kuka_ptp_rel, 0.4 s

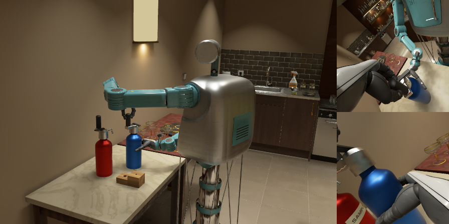R joints 37 -1 -91 65 124 47 9, 454 171 984, 38 89 -24, 92 -40 0, 90, tips 16 -7 124, 21 99 126, 4 97 127. L joints 87 53 -82 90 118 -73 -59, 456 219 1188, 0 0 -100, 3 100 0, 28, tips 16 -26 124, 24 -68 125, 7 -70 125. Torso joints 478. Base. Camera -866 1311 1668, 65 -71 -25, -73 -68 3

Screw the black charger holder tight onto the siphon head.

R: PTP_REL {A1 0.15, A2 0.30, A3 0.14, A4 0.79, A5 0.49, A6 0.13, A7 -0.64}
R: GRIP(75.4)
L: PTP_REL {A1 5.97, A2 9.48, A3 -8.07, A4 19.44, A5 -22.05, A6 19.41, A7 50.43}
L: GRIP(29.2)
L: SET_thumb({thumb_x -1.1, thumb_y 0.8, thumb_z 0.0})
L: SET_index({index_x -0.5, index_y -0.9, index_z 0.2})
SET_torso({t1 -2.4})
